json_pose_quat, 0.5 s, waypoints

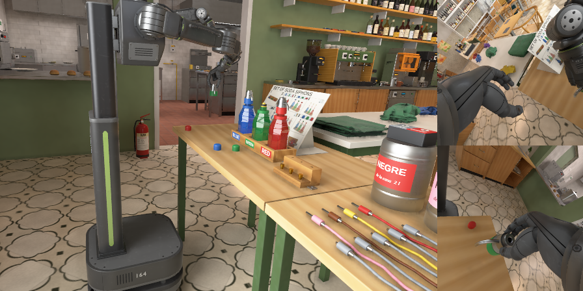R 466 151 997, 0 0 -100, -64 77 0, 25, tips 12 19 104, 20 57 105, 5 57 105, -9 36 47, -18 35 43. L 543 301 1204, 0 -1 -100, -90 44 0, 44, tips 13 -11 104, 20 -68 106, 6 -67 105, -9 -34 56, -18 -33 50. Base. Camera -160 -1330 1123, 40 88 -28, 92 -40 5
{"right": {"position": [0.466, 0.151, 0.997], "rotation": [0.001, 0.338, -0.941, -0.001], "gripper": 0.025, "thumb": [0.012, 0.019, 0.104], "index": [0.020, 0.057, 0.105], "middle": [0.005, 0.057, 0.105], "ring": [-0.009, 0.036, 0.047], "little": [-0.018, 0.035, 0.043]}, "left": {"position": [0.543, 0.301, 1.204], "rotation": [0.002, 0.528, -0.849, 0.004], "gripper": 0.044, "thumb": [0.013, -0.011, 0.104], "index": [0.020, -0.068, 0.106], "middle": [0.006, -0.067, 0.105], "ring": [-0.009, -0.034, 0.056], "little": [-0.018, -0.033, 0.050]}, "base": [0.000, 0.000, 0.000]}

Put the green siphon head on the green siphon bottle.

{"right": {"position": [0.602, -0.036, 1.071], "rotation": [-0.002, -0.061, -0.998, 0.001], "gripper": 0.010, "thumb": [0.014, 0.037, 0.099], "index": [0.019, 0.048, 0.103], "middle": [0.004, 0.048, 0.102], "ring": [-0.009, 0.035, 0.047], "little": [-0.018, 0.034, 0.044]}, "left": {"position": [0.544, 0.300, 1.204], "rotation": [0.002, 0.528, -0.849, 0.003], "thumb": [0.013, -0.010, 0.104], "middle": [0.005, -0.068, 0.105], "ring": [-0.009, -0.034, 0.055], "little": [-0.018, -0.033, 0.049]}}
